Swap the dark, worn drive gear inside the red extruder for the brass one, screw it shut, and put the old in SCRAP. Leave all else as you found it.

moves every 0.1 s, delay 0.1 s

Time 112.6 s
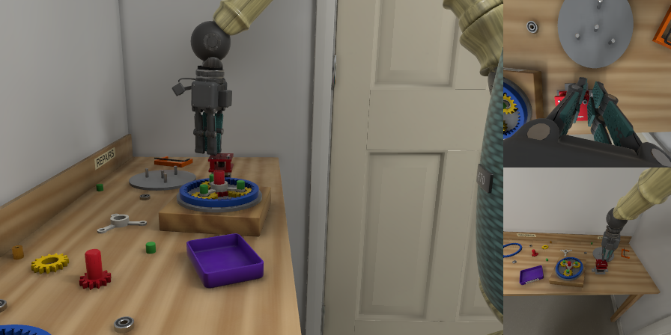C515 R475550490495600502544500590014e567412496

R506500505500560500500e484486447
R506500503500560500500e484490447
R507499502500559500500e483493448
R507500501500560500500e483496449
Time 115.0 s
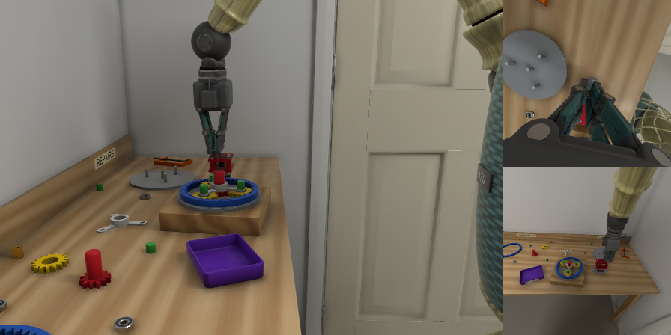C515 R478550492501600505600499497007e556405462

R493500498500440500500e518507554
R494500496499440500500
R495500495499441500500
R496500494499441500500
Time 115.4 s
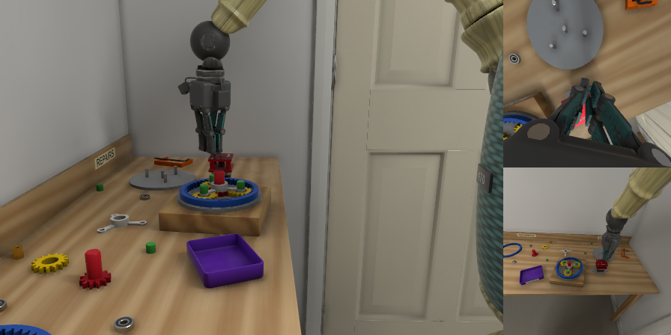C515 R476550491497600504565499576007e563408484

R497500493499440500500e517524558
R499500493499440500500e517528559
R501500493498441500500
R502500493498440500500
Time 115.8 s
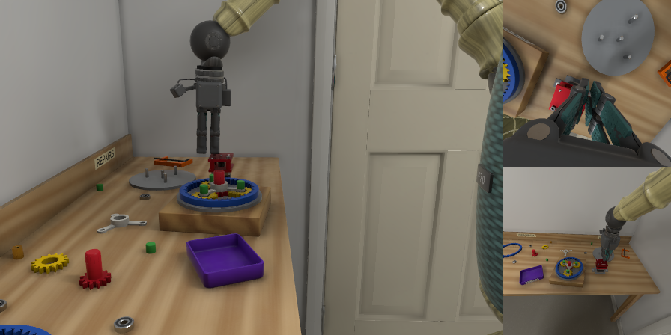C515 R475550488496600499471499596007e571420511

R504500493499441500500
R504500495499445500500e509530537
R503500497499464500500e506522525
R501500498499486500500
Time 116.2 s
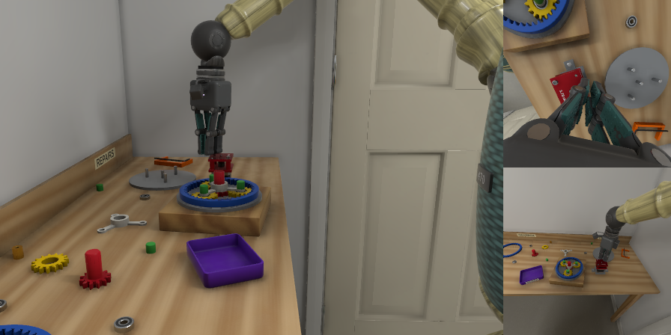C515 R476550486498600496415500553007e574429524

R500500499
hold
R500500499500502500510
R499500499500508500507
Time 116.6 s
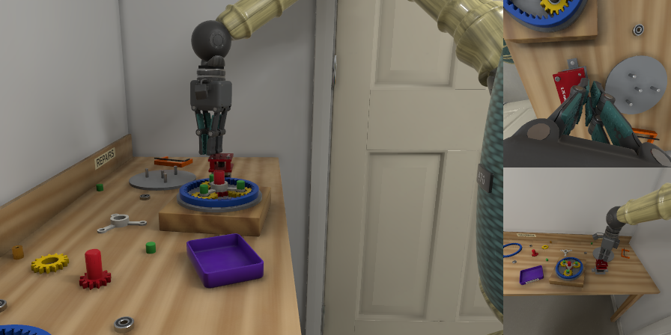C515 R477550486498600495412500548007e575432527

R498501500500518500500
R497500501500535500500e495483480
R497499503500551500500
R497499506500558500500
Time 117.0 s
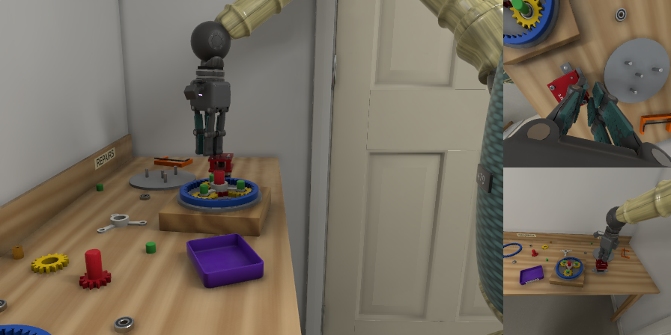C515 R475550486496600497437500577014e574428522

R498499507500560500500e489470456
R499499507500560500500e488473454
R501500507500560500500e486475450
R503499506500560500500e485478447
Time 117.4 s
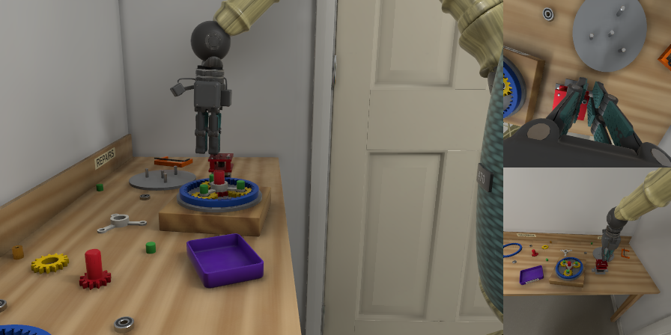C515 R475550490495600501521500598014e569415504

R504499505501560500500e485481446
R505500504501560500500
R506500504500560500500
R507499502500560500500
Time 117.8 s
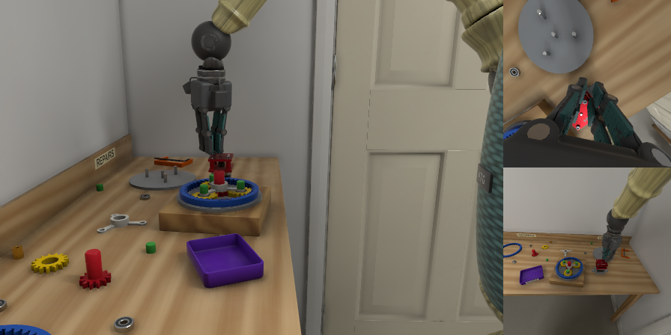C515 R476550492497600505589500545014e563407481

R507499500500560500500e483496450
R507500499500560500500e483499453
R507500498500560500500e483502453
R506500496500559499500e483505452
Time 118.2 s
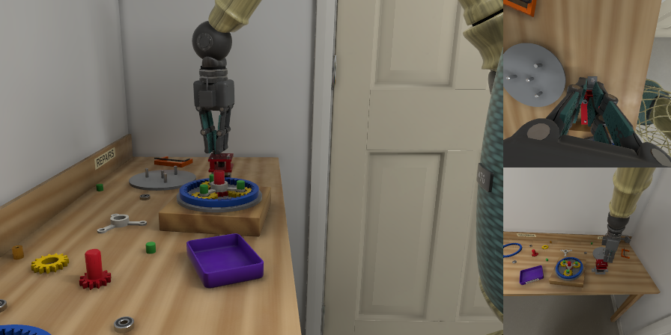C515 R479550492502600505590500457014e556405459

R505500494500559500500e483508453
R504500493500560500500e483510454
R503499494500557500500e484512457
R501499495500537500500e489509472
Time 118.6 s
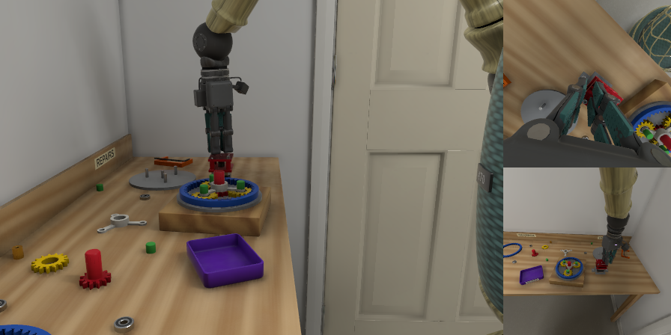C515 R481550490505600501524500403014e549408439

R500500498500514500500e496504490
hold
hold
R500500500500491500486
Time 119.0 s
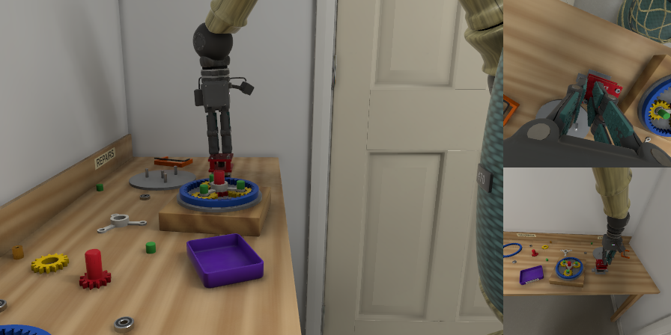C515 R482550489505600500501500400014e546410432

R500500501500480500500
R499500505500463500500
R498500506500448499500e514490539
R496500506500441500500e516490546
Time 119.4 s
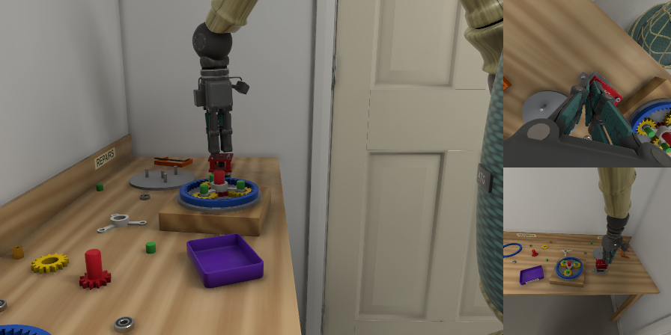C515 R481550490505600502541500409007e548408438

R495500505500440500500e517493548
R494500504500440500500e517496550
R493500502499441500500e517499551
R493500501499441500500e517501552
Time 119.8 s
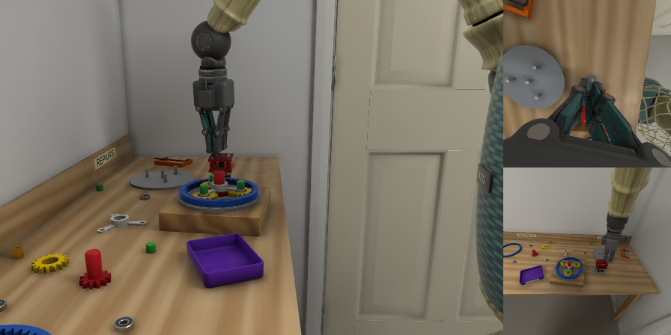C515 R479550492502600506597499475007e555405457

R493500499499441500500e517504553
R493500497499440501500e518508554
R494500496499440501500e518512555
R495500494499440500500e517516556
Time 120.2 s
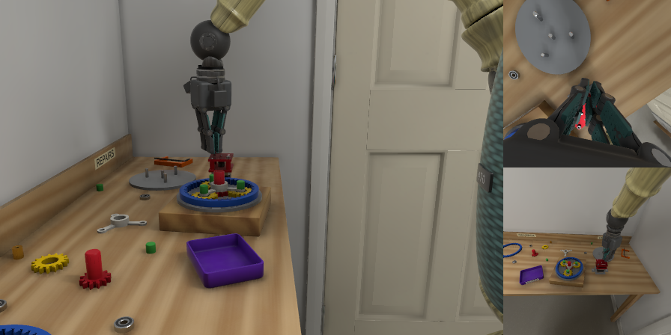C515 R476550491497600505580499560007e562407479

R496500494499441500500e516520557
R498500493499441500500e516523556
R499500492499440500500e515527555
R501500492499440500500
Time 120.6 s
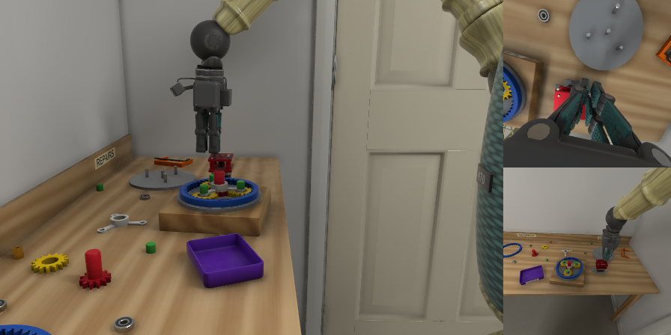C515 R475550488495600501492499600007e570417507

R502500493498440500500
R504500494499442500500e511533544
R505500495499445500500e509531538
R503500497499464500500e505521523
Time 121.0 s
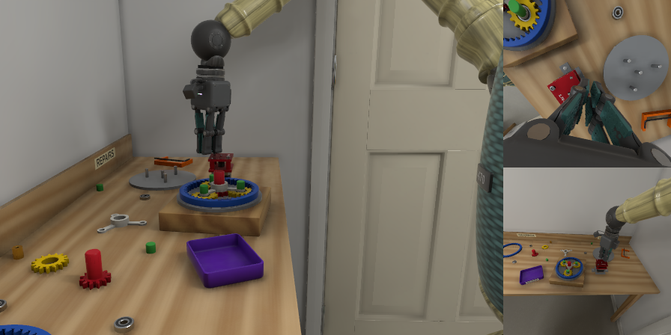C515 R476550486496600497425499566007e574427521

hold
R500500499500498500500
hold
R500500500500502500510
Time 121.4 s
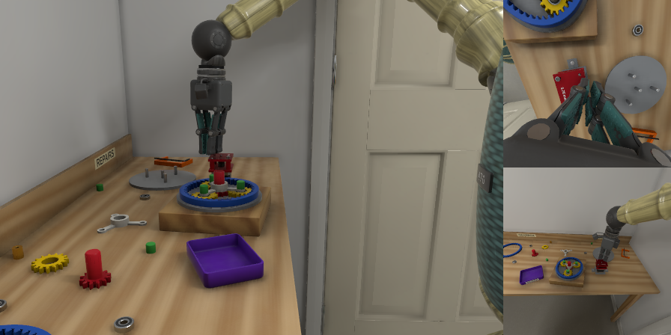C515 R477550486497600496412500548007e575432527

R498500500500516500507
R497501501500532500500
R496500502500546500500e493477473
R497499504500555500500e491473465
